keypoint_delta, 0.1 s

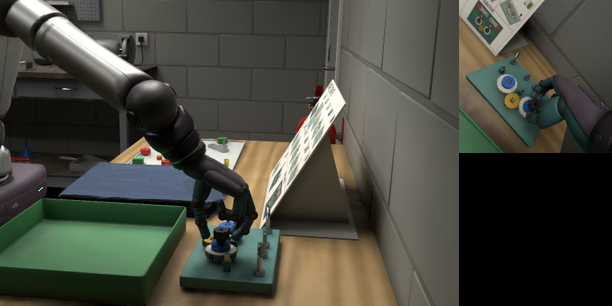R -8 338 853, -2 100 -1, 99 2 17, 33, tips 15 23 125, 24 71 125, 6 71 125, -10 40 66, -21 39 59. Base. Camera 412, 0 24 97, 100 -2 0

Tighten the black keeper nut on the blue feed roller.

R498499498522501476489499524t500500500i500500500m500500500r500500499l500500500 B500500500
